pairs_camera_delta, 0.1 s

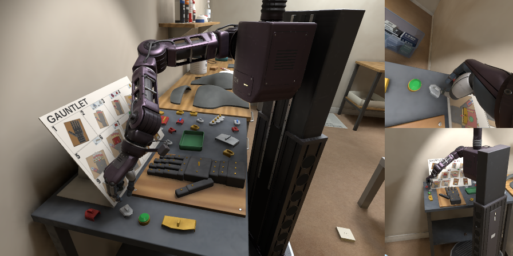R -178 176 537, -1 88 48, -69 34 -64, 6, tips 13 26 105, 13 52 106, 5 37 63, -8 34 56, -18 33 50. Base. Camera 478, 2 -88 -47

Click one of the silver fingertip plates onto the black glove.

position x=-1 y=+14 z=+8 rotation rx=-0.5 ry=-0.2 rz=+0.2 grip=+1 thumb thumb_x=+0 thumb_y=+0 thumb_z=+0 index index_x=+0 index_y=+0 index_z=+0 middle middle_x=+1 middle_y=+0 middle_z=+0 ring ring_x=+0 ring_y=+0 ring_z=+0 little little_x=+0 little_y=+0 little_z=+0 | base forward=+0 left=+0 turn_left=+0.0
